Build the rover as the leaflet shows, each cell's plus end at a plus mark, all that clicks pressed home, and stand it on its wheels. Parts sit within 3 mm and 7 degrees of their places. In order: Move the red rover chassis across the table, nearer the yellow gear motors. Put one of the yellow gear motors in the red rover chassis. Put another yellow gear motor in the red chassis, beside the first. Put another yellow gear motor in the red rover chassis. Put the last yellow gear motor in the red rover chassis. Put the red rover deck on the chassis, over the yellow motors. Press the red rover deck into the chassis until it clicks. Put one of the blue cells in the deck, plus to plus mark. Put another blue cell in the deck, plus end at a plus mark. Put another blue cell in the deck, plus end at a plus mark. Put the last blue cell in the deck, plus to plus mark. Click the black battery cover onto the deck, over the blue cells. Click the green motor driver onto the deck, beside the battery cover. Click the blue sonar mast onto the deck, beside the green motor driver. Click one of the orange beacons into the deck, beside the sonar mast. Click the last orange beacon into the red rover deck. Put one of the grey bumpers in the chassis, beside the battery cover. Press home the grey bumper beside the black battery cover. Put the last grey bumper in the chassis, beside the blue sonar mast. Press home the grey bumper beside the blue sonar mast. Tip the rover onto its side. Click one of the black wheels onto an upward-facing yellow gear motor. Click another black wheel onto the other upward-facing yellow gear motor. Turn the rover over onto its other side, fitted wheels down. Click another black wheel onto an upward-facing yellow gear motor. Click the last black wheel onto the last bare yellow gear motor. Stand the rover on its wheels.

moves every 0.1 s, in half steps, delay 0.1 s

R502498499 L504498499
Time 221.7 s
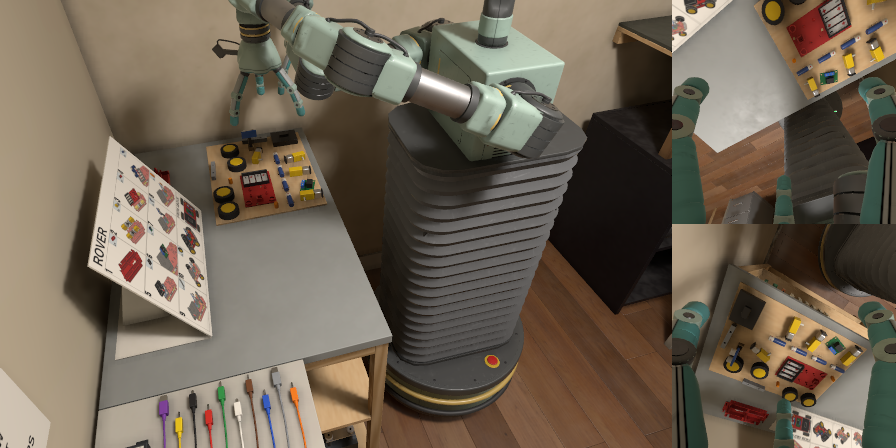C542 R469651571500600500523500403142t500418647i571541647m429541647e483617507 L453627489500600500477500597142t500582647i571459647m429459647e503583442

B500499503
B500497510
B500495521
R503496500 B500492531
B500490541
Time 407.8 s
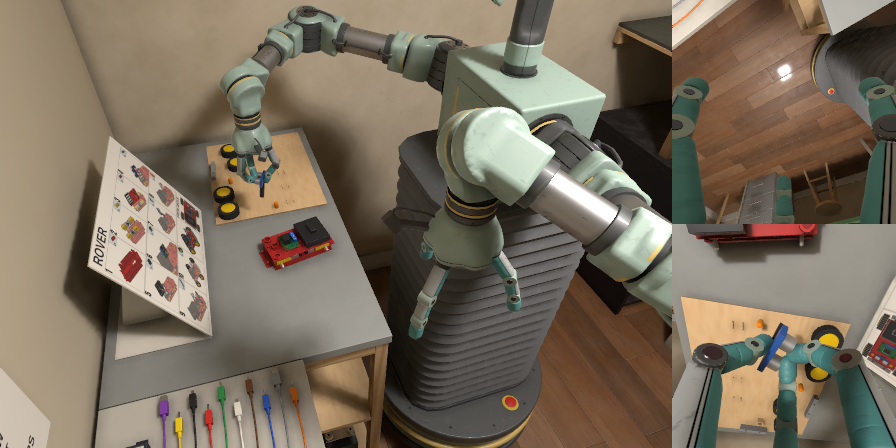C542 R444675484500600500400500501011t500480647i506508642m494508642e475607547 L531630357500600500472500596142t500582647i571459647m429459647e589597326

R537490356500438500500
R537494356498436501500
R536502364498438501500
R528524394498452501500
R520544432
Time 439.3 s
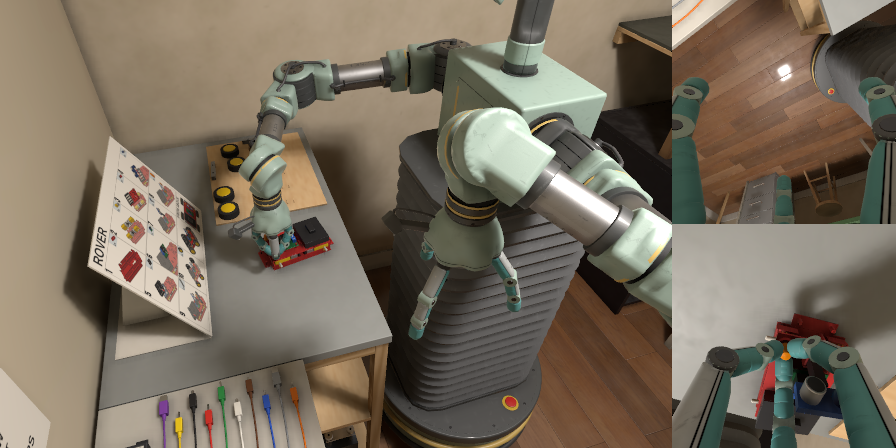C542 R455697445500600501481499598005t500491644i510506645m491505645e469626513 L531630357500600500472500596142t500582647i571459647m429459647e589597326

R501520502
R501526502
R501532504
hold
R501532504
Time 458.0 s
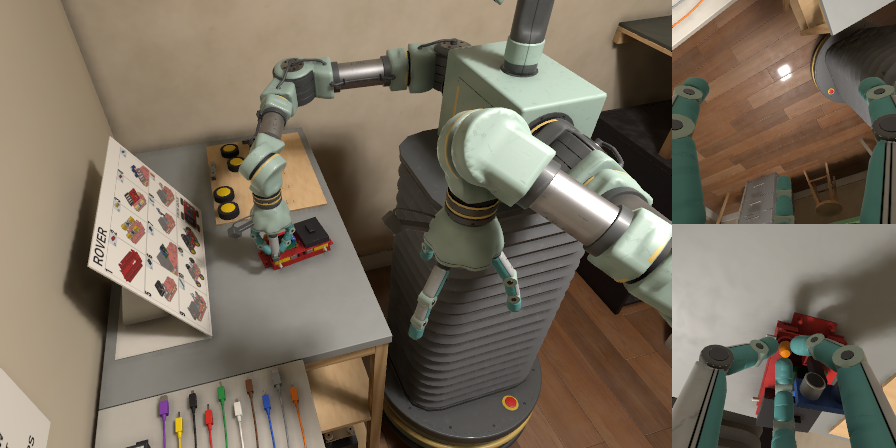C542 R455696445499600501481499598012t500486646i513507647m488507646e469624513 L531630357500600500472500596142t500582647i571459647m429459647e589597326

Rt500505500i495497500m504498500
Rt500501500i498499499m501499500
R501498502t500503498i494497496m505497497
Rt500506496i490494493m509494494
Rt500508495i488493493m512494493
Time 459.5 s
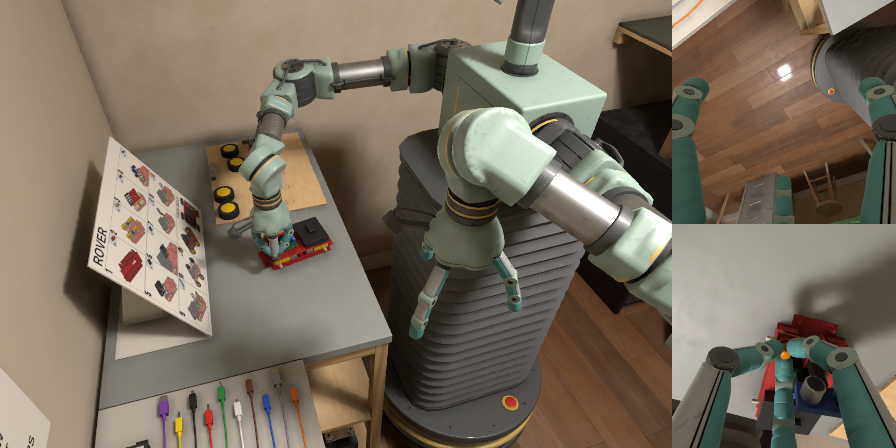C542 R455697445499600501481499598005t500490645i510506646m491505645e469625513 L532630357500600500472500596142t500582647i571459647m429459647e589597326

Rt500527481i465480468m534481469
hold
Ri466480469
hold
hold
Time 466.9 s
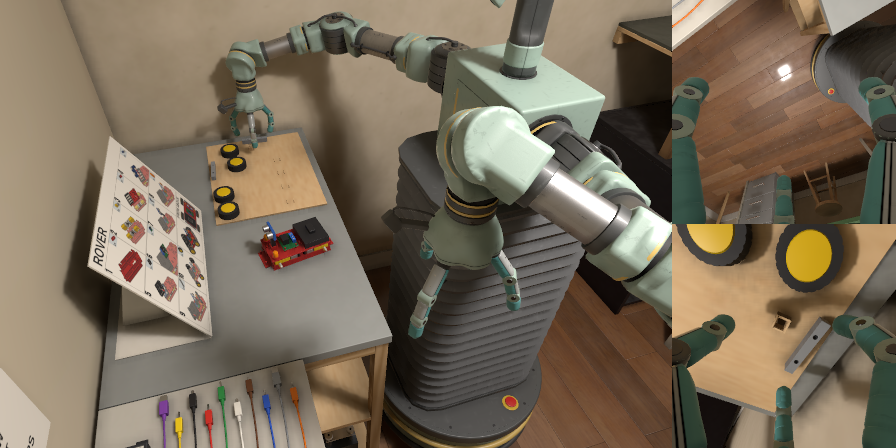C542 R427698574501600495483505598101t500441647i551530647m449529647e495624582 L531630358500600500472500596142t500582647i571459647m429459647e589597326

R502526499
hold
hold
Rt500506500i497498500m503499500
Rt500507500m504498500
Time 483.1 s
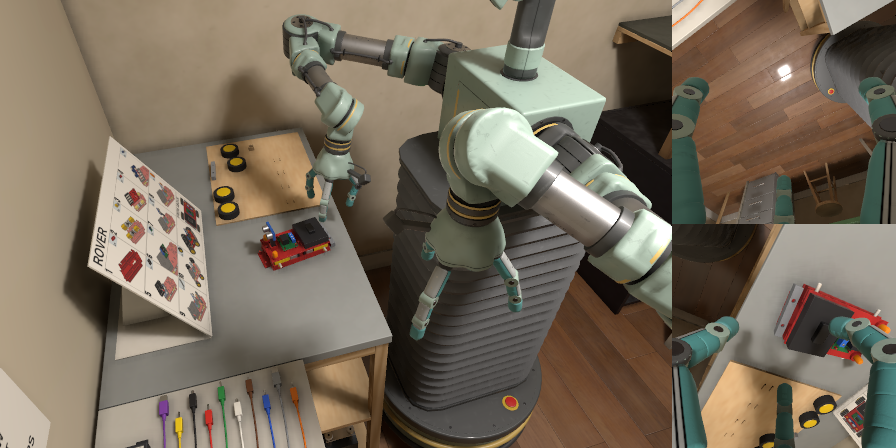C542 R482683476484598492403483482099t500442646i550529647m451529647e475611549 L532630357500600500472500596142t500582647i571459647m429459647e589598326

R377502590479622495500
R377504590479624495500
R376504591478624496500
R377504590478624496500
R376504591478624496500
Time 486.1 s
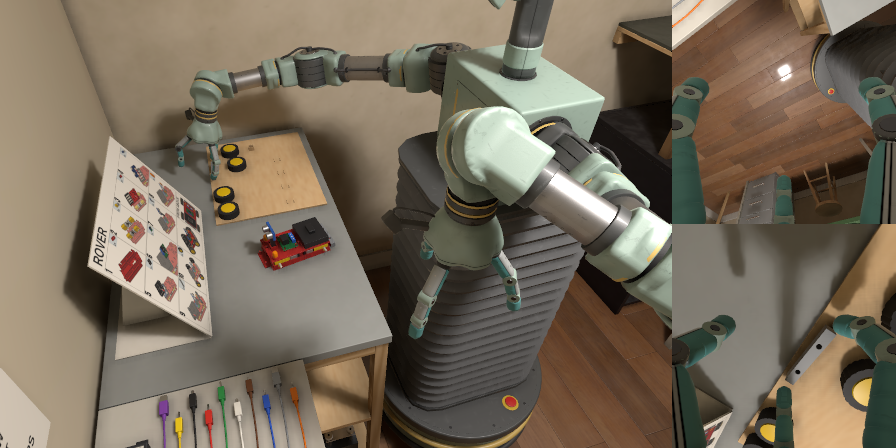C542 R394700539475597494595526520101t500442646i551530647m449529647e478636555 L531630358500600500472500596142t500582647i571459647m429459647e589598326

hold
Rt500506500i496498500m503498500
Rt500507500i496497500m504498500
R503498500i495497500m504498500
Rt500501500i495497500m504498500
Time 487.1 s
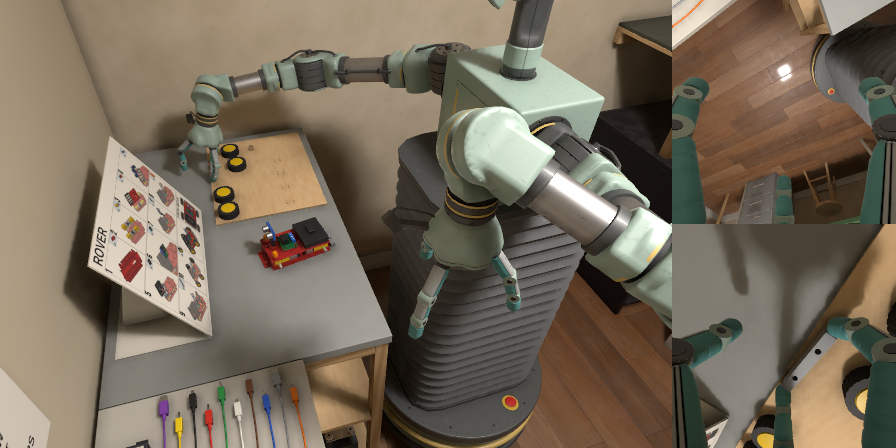C542 R393702539475597495595526520090t500448647i546526646m453526647e478636554 L531630358500600500472500596142t500582647i571459647m429459647e589598326

Rt500505499
hold
Rt500497500i497503500m504501500
Rm504502500
Rm505502500
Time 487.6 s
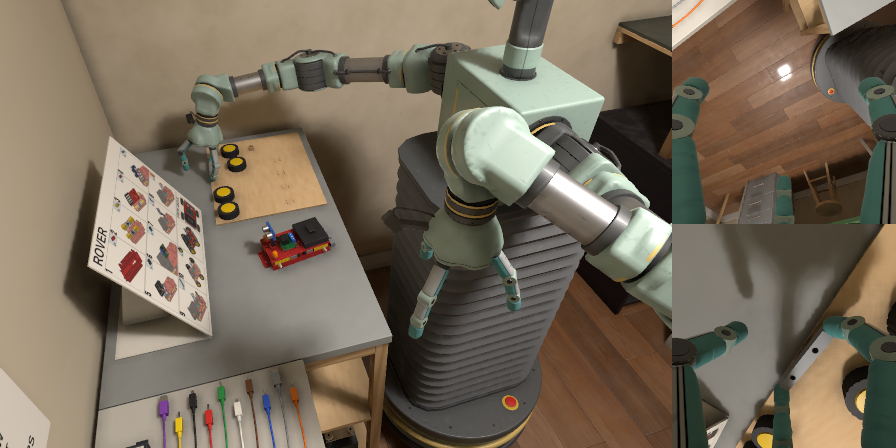C542 R393702539475597494595526520084t500453646i546523646m454524646e478636554 L531630358500600500472500596142t500582647i571459647m429459647e589598326

Ri495502500m506501500
hold
Ri493500500m506500500
Rm507499500
Ri492499500
R504496499m508499500
R506496498i491498500
Rm509498500
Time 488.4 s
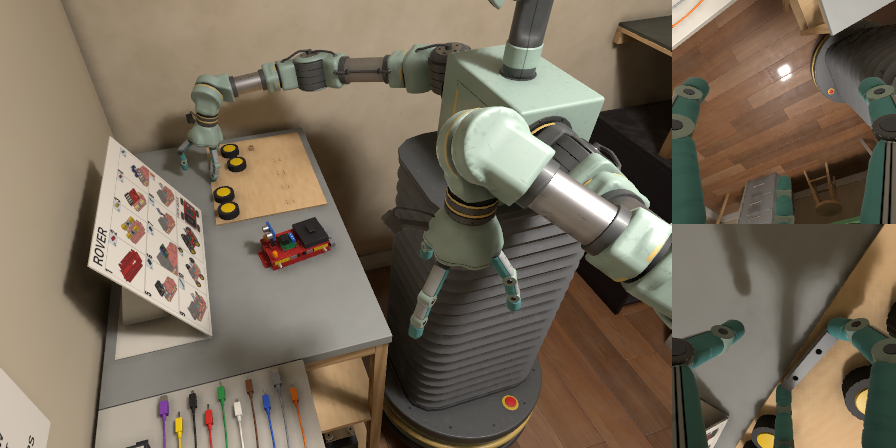C542 R394702539475597494595526520088t500450646i546527646m454526647e478636555 L531630358500600500472500596142t500582647i571459647m429459647e589598326

Ri490497500m510498500
Rt500500501
Ri489497500m511498500
Rm511497500
hold
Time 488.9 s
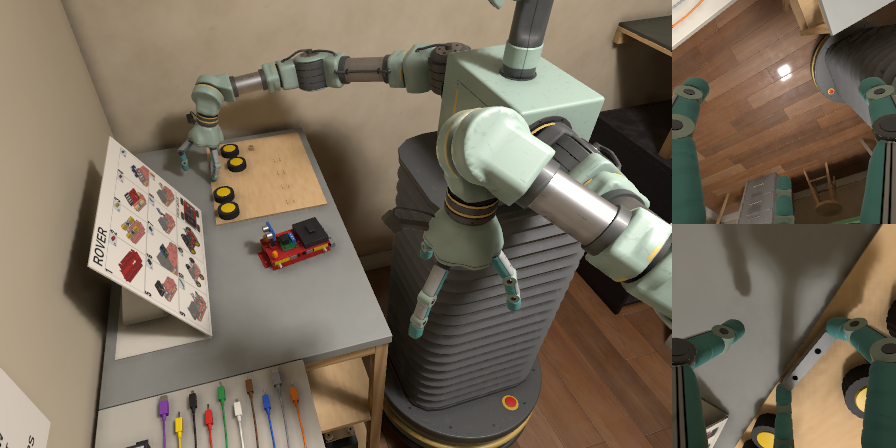C542 R394702539475597494595526520087t500450647i546526647m454526647e478636555 L531630358500600500472500596142t500582647i571459647m429459647e589598326

R503488500i488497499m512497499
R503472500m513497499
R505450497i487497500
R509430489i487497499
R522426465500498500500i486497499m514497499
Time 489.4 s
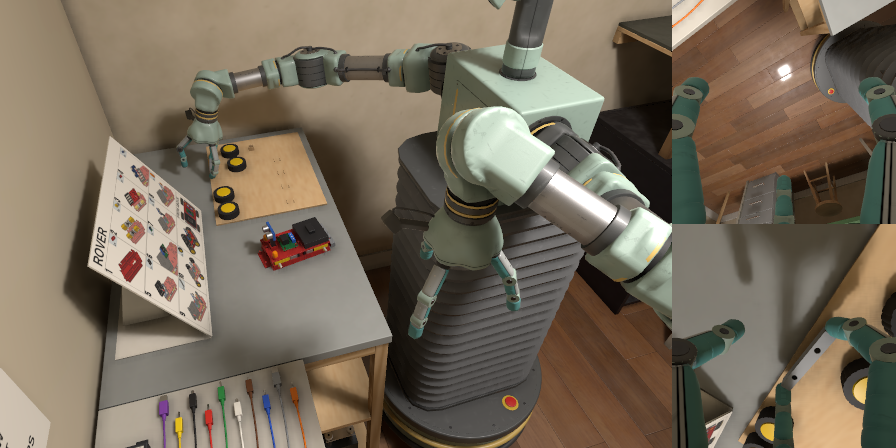C542 R394697538475597494595526519087t500450647i546525647m454525647e478635556 L531630358500600500472500596142t500582647i571459647m429459647e589598326

R537436432500494500500
R554452403500492500500m515497498
R561464386500490500500i485498499
R565468378500490500500i485498498m515497498
R567468377500490500500i484498498m516498498
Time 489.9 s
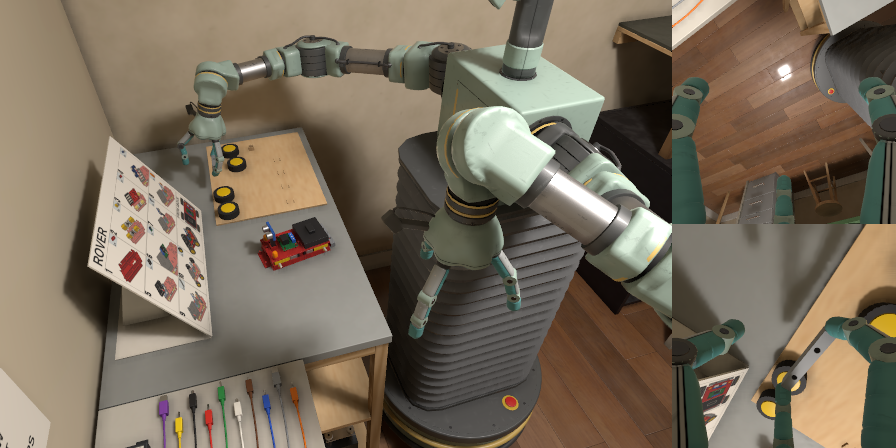C542 R403686520475596494593526524086t500450647i546525647m455525647e479629560 L531630358500600500472500596142t500582647i571459647m429459647e589598326

R568468375499490498500
R567468374499490498500i483498498
R567468374499490498500m517498498
R567470374500490500500i482498498
R567470374500490500500
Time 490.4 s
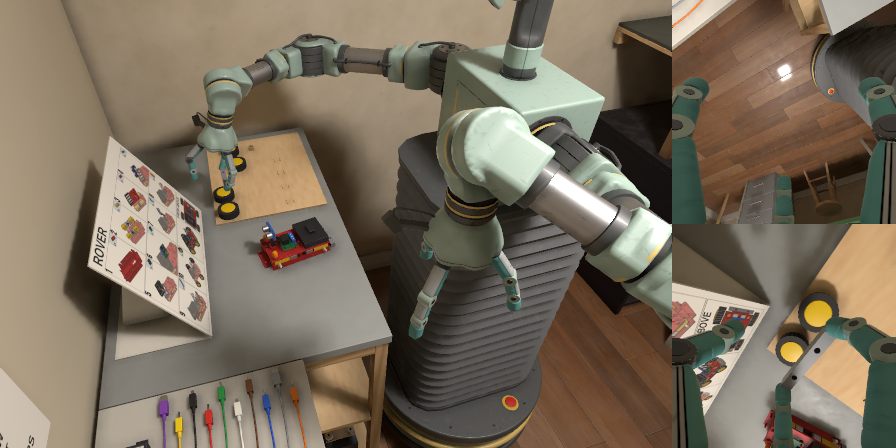C542 R415681495475597492592526530086t500450647i545525647m455525647e476626554 L531630358500600500472500596142t500582647i571459647m429459647e589598326

R568468375500490500500m518498498
R568468375499490498500i481498497
R568468375499490498500m519498497
R567468377500490500500
R566468375500490500500i480498497
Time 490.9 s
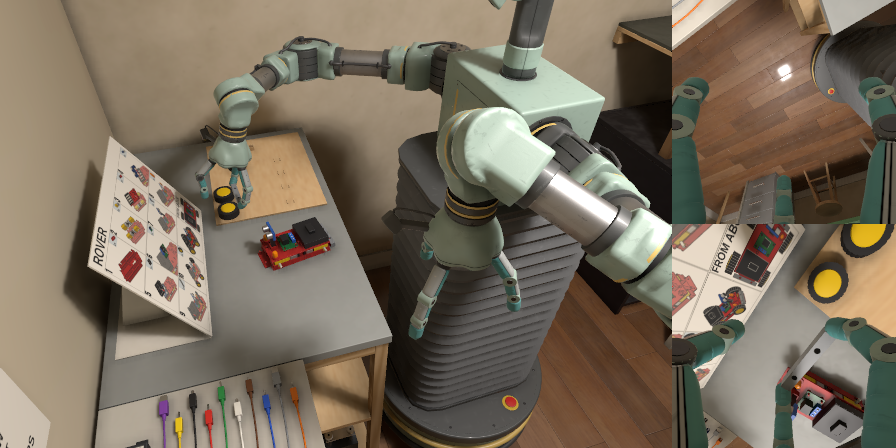C542 R428675470476597490589526536086t500450647i545525646m455525646e472623540 L531630357500600500472500596142t500582647i571459647m429459647e589598326

R565478378500490500500m520498497
R563492382500490500500e488504403 Le494500499
R554520403500492500500i479498497
R539554433m521497497
R522582465
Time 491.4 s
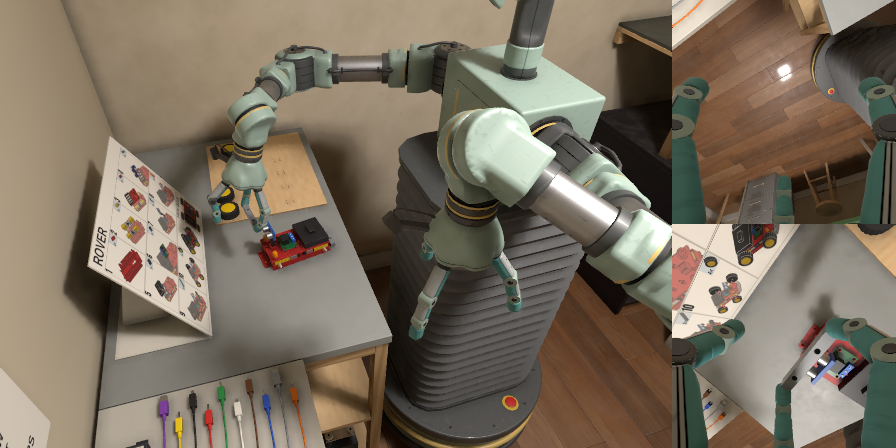C542 R438674449476597489587526542086t500450647i545525646m455525646e469622526 L532630357500600500472500596142t500582647i571459647m429459647e589598326

R511602487i478497497m522497497
R505602497
R503596500m523497497
R501574502i477497497
R502544503
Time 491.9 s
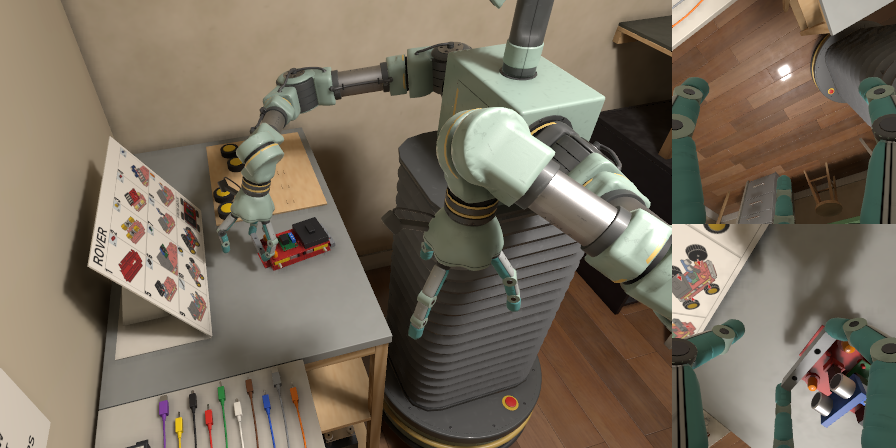C542 R440695446477597489587526542086t500450647i545525646m455525646e470636521 L531630357500600500472500596142t500582647i571459647m429459647e588598326

Rm524497497
R502504503i476497497
Rm525497497
hold
Ri475497497
Rm526496497
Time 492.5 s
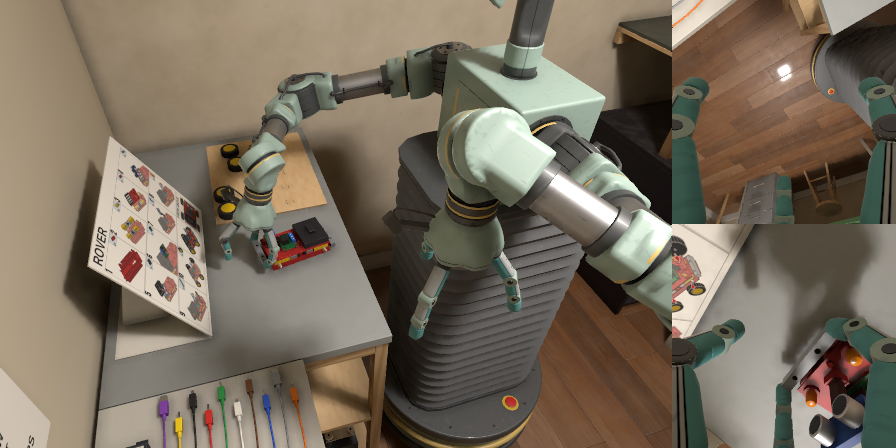C542 R440697446477597489587526542086t500450647i545526646m455526646e471638521 L531630357500600500472500596142t500582647i571459647m429459647e589598326

hold
R500498503
Ri474496496m526496496
Ri473496496
Rm527496496
hold
Ri472495496
hold
Ri471495495m528496495
R505502507500498497500
R509508509503498493500
R509510509503498493500i471495495
Ri470495495m529496495
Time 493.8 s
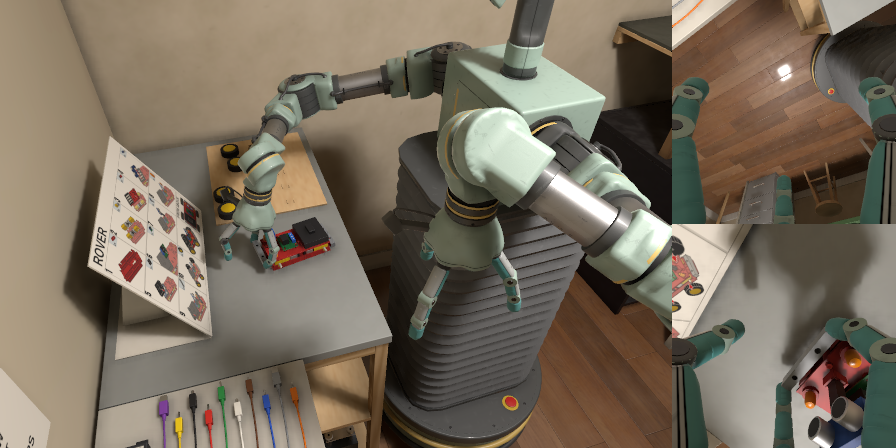C542 R440698447478597489587524543086t500450647i545525647m455525647e471638522 L531630357500600500472500596142t500582647i571459647m429459647e588598326

R505508504
R504512502i470495494m529496494
R502512503i469495494
Rm530495494
R501502502
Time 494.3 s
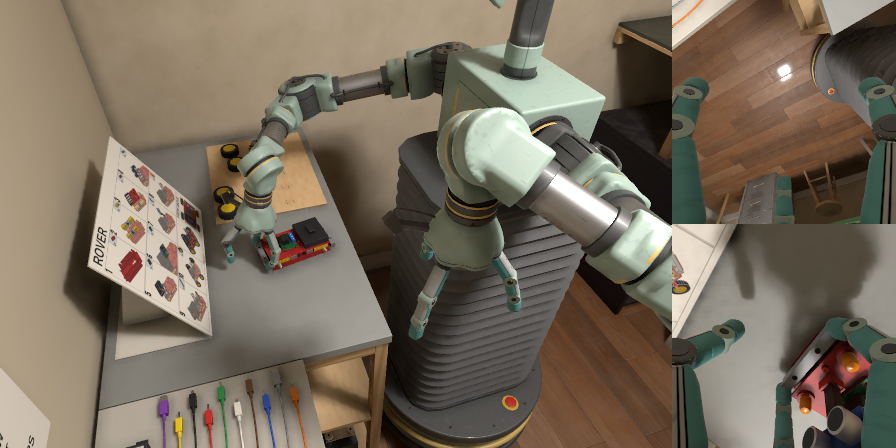C542 R441701447480597490587522543086t500450647i545525647m455525647e471639521 L531630357500600500472500596142t500582647i571459647m429459647e588598326

hold
Ri468494494
hold
Ri468494493m531495493
R501500502i467494493
R501504502t500496500i470496495m528497495
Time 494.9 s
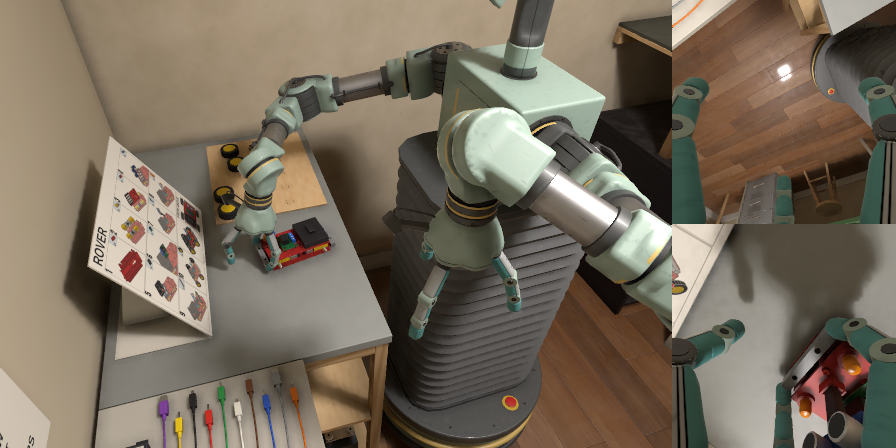C542 R441701447480597490587522543086t500450647i545525647m455525647e471640521 L531630357500600500472500596142t500582647i571459647m429459647e588598326

Ri471496495m527498495
Rt500496500i472497495m526498495
R498500501t500496500i473498496m525499496
R498498501i474499496m524500496
R498496501t500496500i476500497m522500497
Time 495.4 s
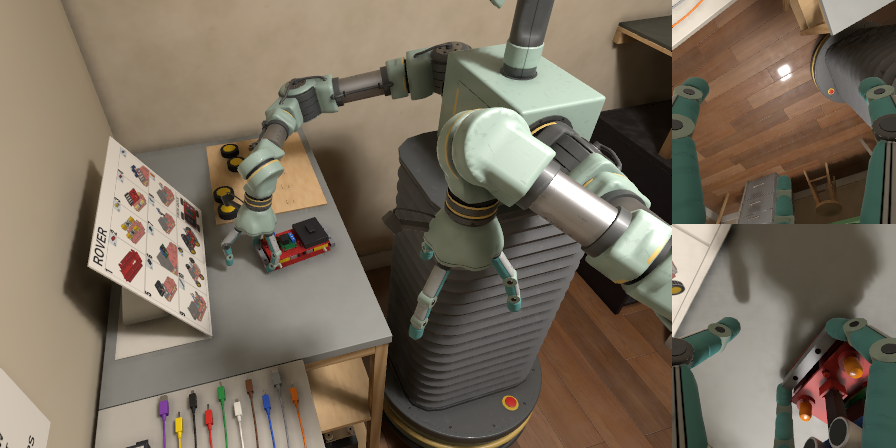C542 R441702447480597490587522543090t500445647i545526647m455527646e471640521 L531630357500600500472500596142t500582647i571459647m429459647e588598326

R498496501i478500497m521500497
R497496500m520499498
Ri480500497m519499498
R500496500i481499498m518498499
Ri482499499
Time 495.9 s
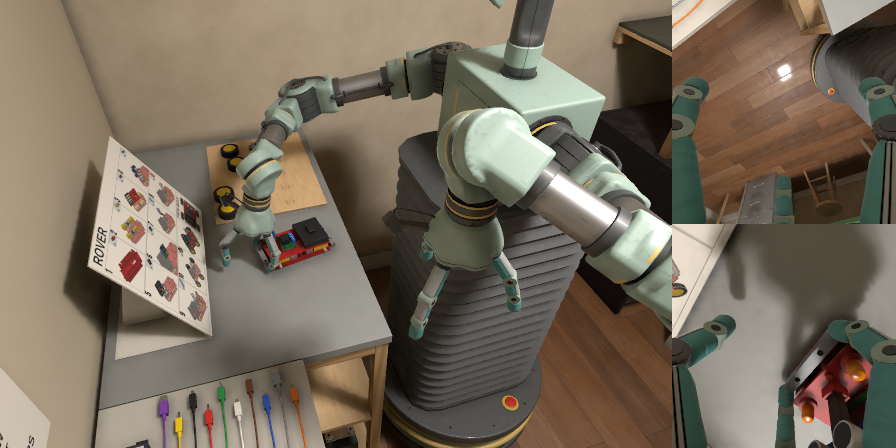C542 R440702447480597490587522543095t500442647i545529646m454530646e471640521 L531630357500600500472500596142t500582647i571459647m429459647e588598326

Ri483498499m517498499
Ri484498499m516498499
Ri485497499m515498500
Ri486497499m514497500
Ri487497499m513497499
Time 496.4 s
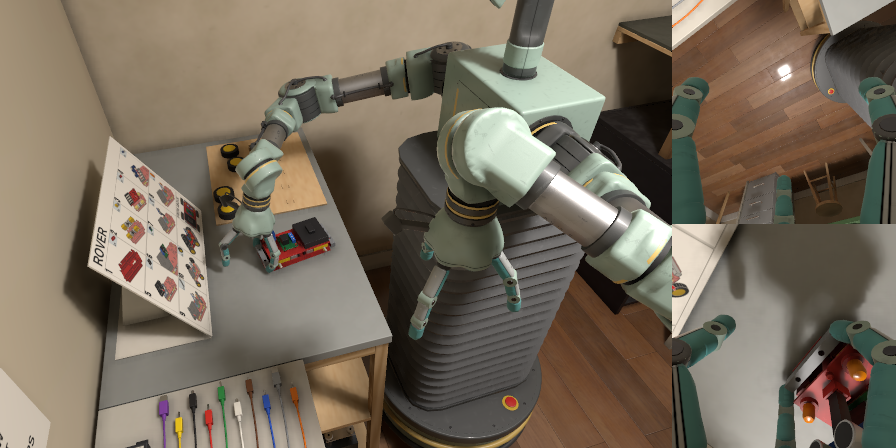C542 R440702447480597490587522543096t500442647i545530647m454530647e471640521 L531630357500600500472500596142t500582647i571459647m429459647e588598326

Ri488497499m512497499
Ri489497499m511497499
Ri490497500m510497500
Rm509497500
Ri491497500m508497500
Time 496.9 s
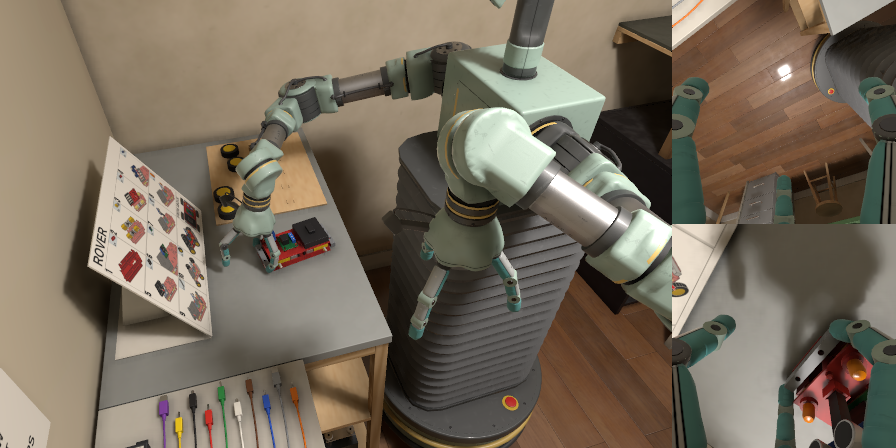C542 R440702447480597490587522543095t500442647i546529647m454529647e471640521 L531630357500600500472500596142t500582647i571459647m429459647e588598326

Ri492497500m507497500
Ri493497500m506497500
Rt500499500i495498500m504498500
Ri496499500m503499500
R502496503i497499500m502499500
Ri499499500m501500500
Ri500499500m501500500
Rm500500499
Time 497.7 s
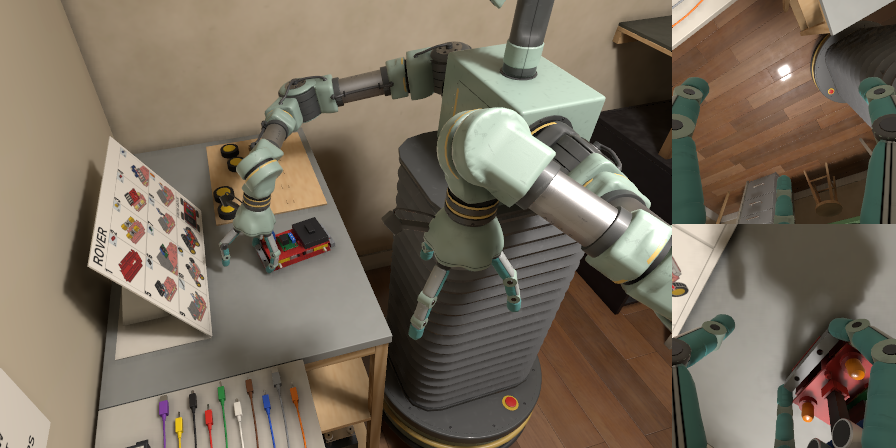C542 R440702447480597490587522543097t500441647i547528647m453529647e471640521 L531630357500600500472500596142t500582647i571459647m429459647e588598326

Ri501500500m499500500
Ri502501500m498500500
Ri503501499m498501500
Ri503501500m497501500
Ri503501500
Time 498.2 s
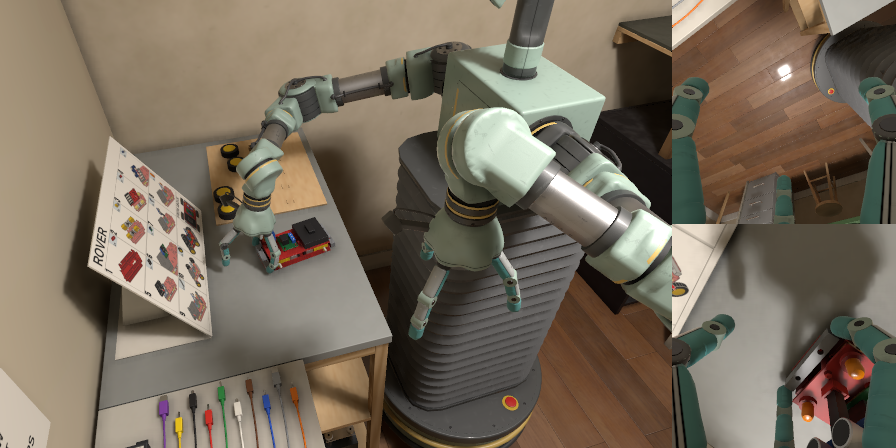C542 R440702447480597490587522543101t500441647i550529647m450529647e471640521 L531630357500600500472500596142t500582647i571459647m429459647e588598326

hold
hold
Rm499500500
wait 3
R498492501502500496500
R497486502503502490500
R496482501507502485500t500506500i493496500m507496500
R497482500509502481500t500503500i497498500m503499500
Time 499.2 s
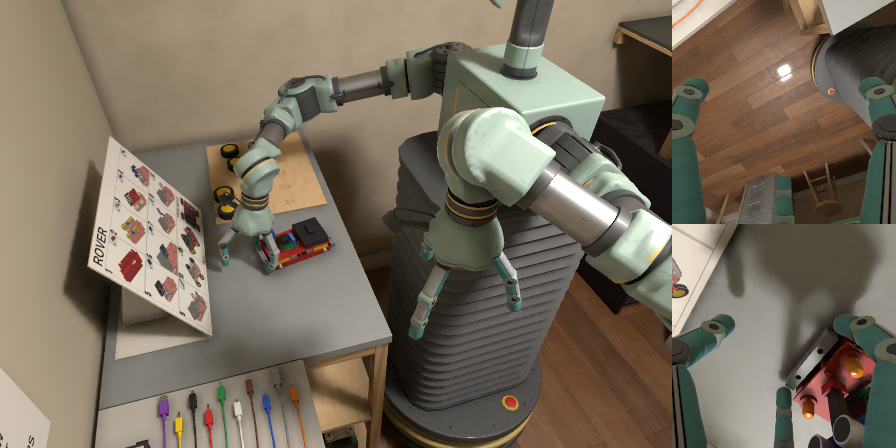C542 R440701447483598491588520543102t500441647i551530647m449529647e471639520 L531630357500600500472500596142t500582647i571459647m429459647e588598326

R500486500511500477500t500504500i496498500m504498500
R501492502513500476500t500506500i496498500m504498500
R504498502511500477500t500509500
R502500503509500479500t500508500i493496500m507496500
R505502504509500481500t500509500i491494500m509494500
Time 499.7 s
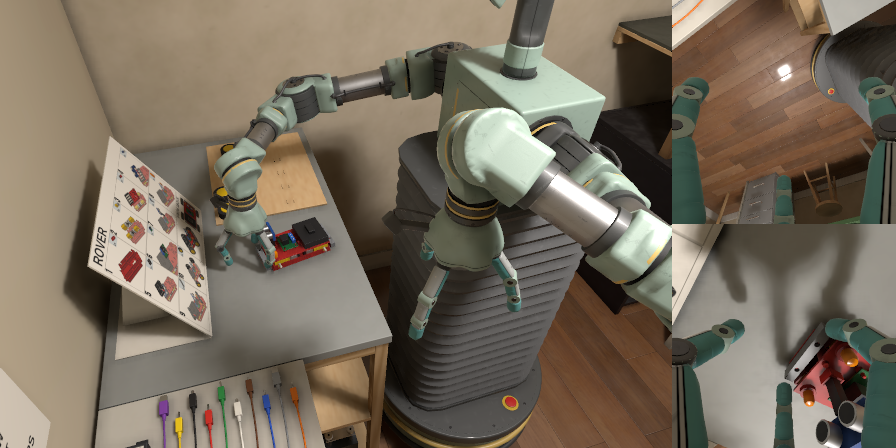C542 R440700447499600499590501544082t500453647i543525647m457525647e470635512 L531630357500600500472500596142t500582647i571459647m429459647e588598326

R506502505509500481500t500510498i486491498m514491498
R506502505509500481500t500503500i498499500m502499500
R505500504509500481500t500508498i491495498m509495498
R505500504t500499501i502501501m498501501
hold
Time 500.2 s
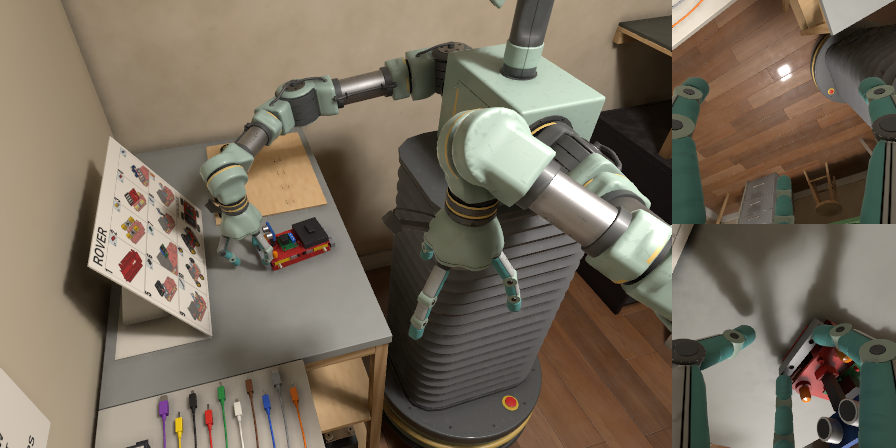C542 R441700448511599505589488543057t500463646i532518646m468518646e471634505 L531630357500600500472500596142t500582647i571459647m429459647e588598326

Rt500496501
hold
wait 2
R501498502
R501502502
R501508502
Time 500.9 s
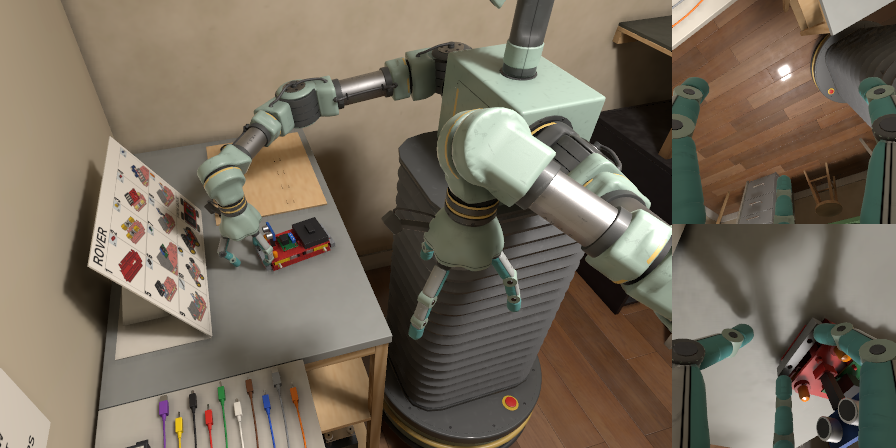C542 R441701448512599506589487543065t500459647i535520647m465520647e471634504 L531630357500600500472500596142t500582647i571459647m429459647e588598326

R502516503
R502520503
R503526505i500501500m500501500
R503528505
R503526505502500499500
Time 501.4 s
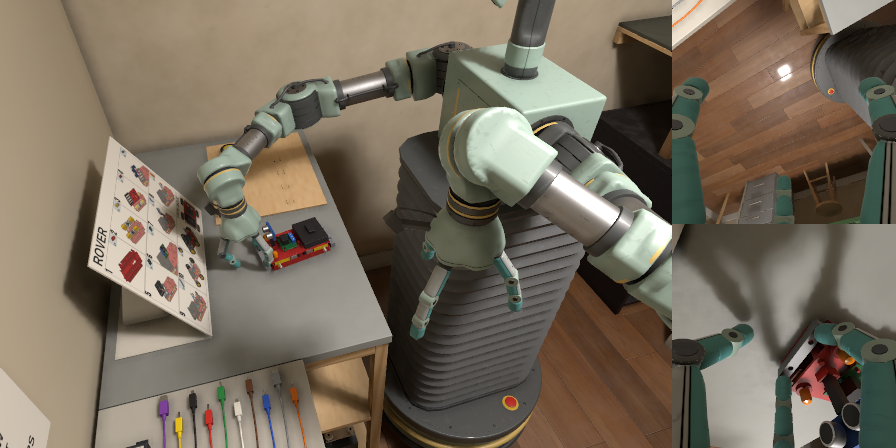C542 R441702447512599505589487543066t500459647i536520646m465520646e471634504 L532630357500600500472500596142t500582647i571459647m429459647e588598326

hold
hold
Rm500501502
Ri499501502
R503522505
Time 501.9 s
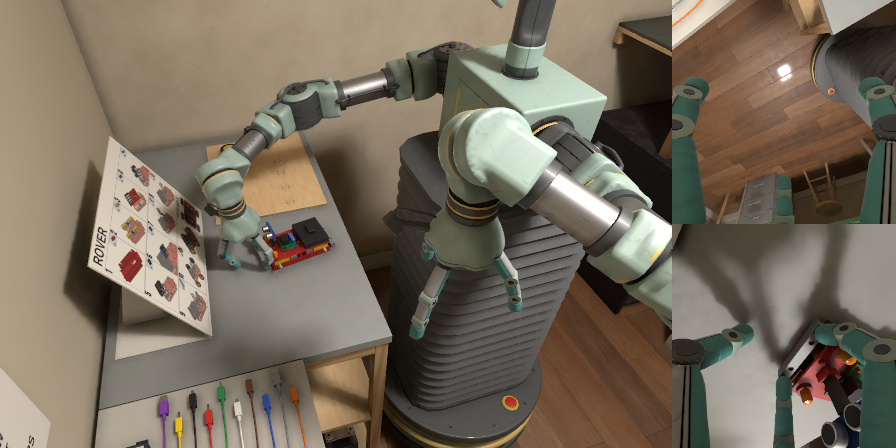C542 R441702447513599506589485543066t500459647i536521645m465520645e471634502 L532630357500600500472500596142t500582647i571459647m429459647e588598326

R502508503m499501502
R501494502i499500502m499501502
R504490502i499500502m499501502
R505490504
R506490505
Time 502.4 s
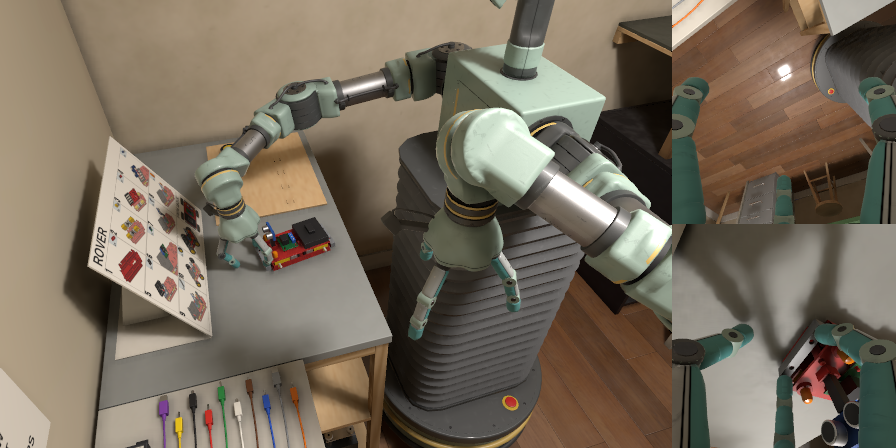C542 R441701447513599507589485543066t500459647i535521647m465521647e471634502 L531631357500600500472500596142t500582647i571459647m429459647e588598326

hold
R502494503498500501500i500500499m500499499
R502496503
Ri501500499
hold
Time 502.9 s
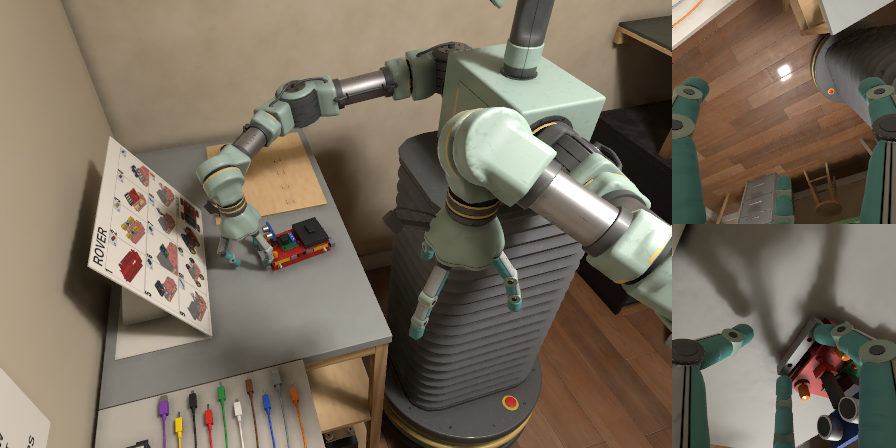C542 R441700448513599506589486543066t500459647i535521647m464521647e471633504 L532630357500600500472500596142t500582647i571459647m429459647e589598326

hold
R502500503
R503502505
R503508505
R502516503
R502522503
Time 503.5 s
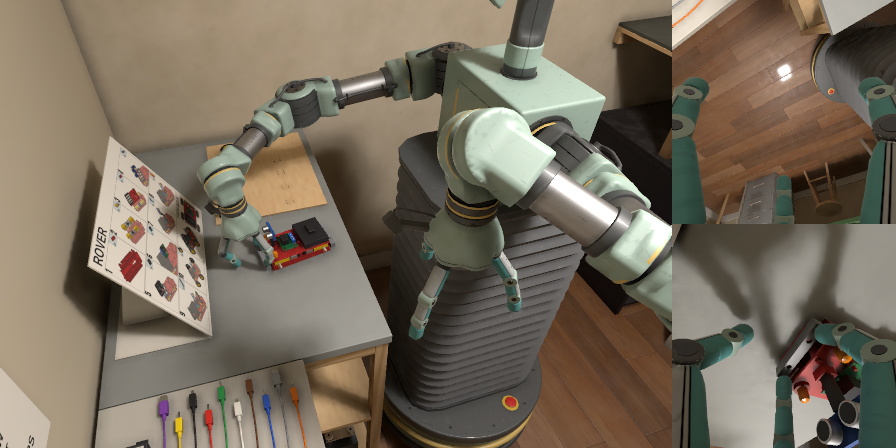C542 R441701448513599506589486543067t500459647i536521646m464521647e471634504 L532630357500600500472500596142t500582647i571459647m429459647e588598326

R504528502
R502528503m500499500
R502528503i499499501
Rm500499501
hold
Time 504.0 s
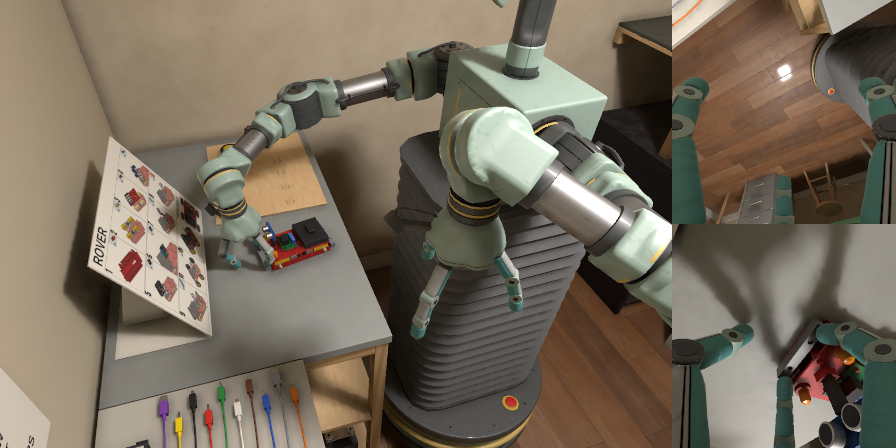C542 R441702448513599506589485543067t500459647i537521645m465522645e471634503 L532630357500600500472500596142t500582647i571459647m429459647e588598326

Ri498498502
Rm500498502
R502520503i497498502
R498488501
R494450499500500500500i497497502m500497502
R494416499
R499390498i499499500m500499500
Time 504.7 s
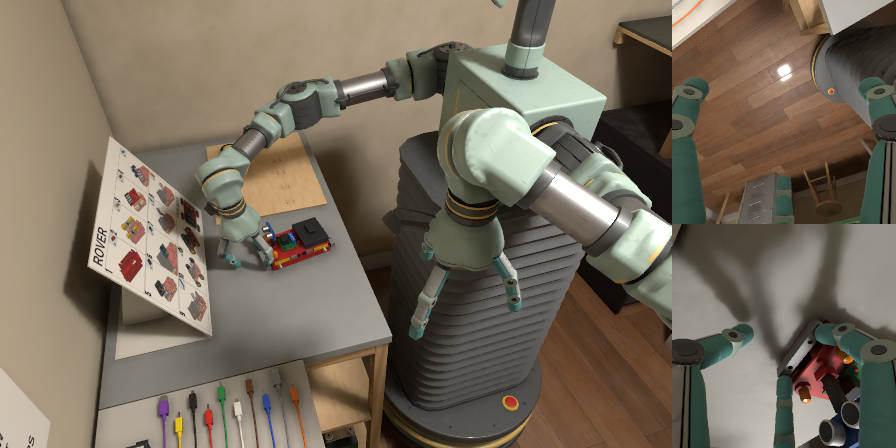C542 R441699447514599507589485543065t500459647i535520648m464520647e471630502 L531631357500600500472500596142t500582647i571459647m429459647e588598326

R508384504i501501499m500501499
R515390511e496442515
R535404532
R555426554
R582452577
